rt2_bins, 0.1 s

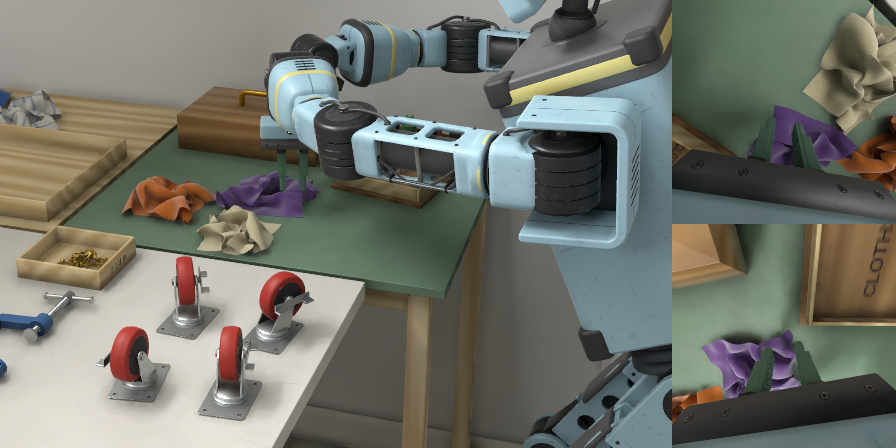R 591 -165 917, 1 1 -100, -99 -11 -1, 29. L 583 -48 925, 0 0 -100, 91 41 0, 24. Base. Camera -161 1634 1748, 33 -84 -44, -93 -37 1

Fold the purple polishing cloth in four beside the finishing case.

0 129 128 121 128 128 128 187 128 128 121 128 128 126 199 128 128 128
